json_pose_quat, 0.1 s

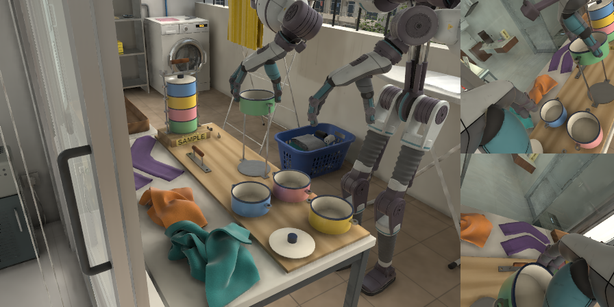R 723 6 267, -10 -12 -99, 78 -63 0, 102, tips 21 -4 153, 34 118 154, 9 119 154. L 670 301 287, 0 0 -100, -86 50 0, 119, tips 22 13 152, 34 -129 154, 9 -129 154. Base. Camera 1352 904 621, -46 -77 -45, -86 51 1
{"right": {"position": [0.723, 0.006, 0.267], "rotation": [0.032, 0.900, 0.428, -0.071], "gripper": 0.102, "thumb": [0.021, -0.004, 0.153], "index": [0.034, 0.118, 0.154], "middle": [0.009, 0.119, 0.154]}, "left": {"position": [0.670, 0.301, 0.287], "rotation": [0.001, 0.499, -0.867, 0.001], "gripper": 0.119, "thumb": [0.022, 0.013, 0.152], "index": [0.034, -0.129, 0.154], "middle": [0.009, -0.129, 0.154]}, "base": [0.000, 0.000, 0.000]}

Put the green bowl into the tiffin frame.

{"right": {"position": [0.723, 0.006, 0.262], "rotation": [0.032, 0.900, 0.428, -0.070], "gripper": 0.087, "thumb": [0.022, 0.017, 0.155], "index": [0.033, 0.108, 0.156], "middle": [0.010, 0.109, 0.154]}, "left": {"thumb": [0.022, 0.014, 0.152]}}
